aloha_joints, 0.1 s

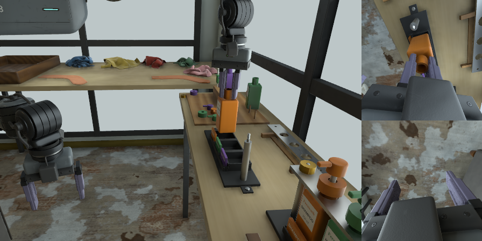R joints 7 -5 -37 91 0 -99 38, 391 24 750, 0 0 -100, 0 -100 0, 94. L joints 108 -7 112 111 65 10 -57, 373 497 961, 0 0 -100, 69 72 0, 24. Torso joints 421. Base. Camera 938 128 1163, -85 34 -40, 37 93 1
[1.891, -0.128, 1.962, 1.944, 1.132, 0.172, -0.988, 0.25, 0.118, -0.091, -0.649, 1.580, -0.004, -1.730, 0.659, 1.00, 0.421, 0.000, 0.000, 0.000]

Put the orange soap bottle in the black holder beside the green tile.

[1.888, -0.126, 1.965, 1.940, 1.131, 0.170, -0.986, 0.16, 0.118, -0.091, -0.649, 1.580, -0.004, -1.730, 0.659, 1.00, 0.421, 0.000, 0.000, 0.000]
